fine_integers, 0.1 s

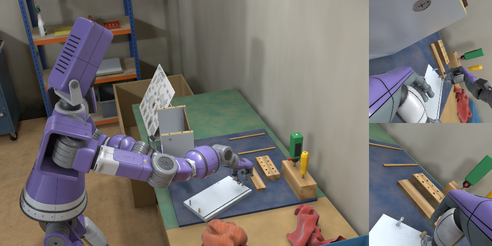R 672 -27 903, 6 3 -100, 94 34 7, 12, tips 15 28 124, 15 66 126, 7 44 74, -10 40 66. L 444 18 965, 47 -88 -4, -73 -41 54, 44, tips 15 -18 124, 21 -77 126, 4 -76 125, -13 -77 121. Base. Camera 210 -1397 1999, 14 86 -49, 98 -20 -6
67222,-2711,90258,17788,25467,974,1152,1496,2847,12397,1494,6613,12559,653,4385,7384,-993,4035,6603,44385,1804,96534,16775,-4356,11269,4361,1508,-1773,12423,2135,-7651,12555,417,-7618,12543,-1278,-7706,12147,0,0,0

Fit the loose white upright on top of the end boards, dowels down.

67223,-2710,89658,17789,25466,982,1178,1513,2855,12398,1557,6609,12555,648,4385,7392,-995,4034,6612,44382,1808,96523,16775,-4355,11267,4370,1519,-1768,12420,2132,-7657,12552,442,-7636,12537,-1275,-7711,12143,-9,14,0
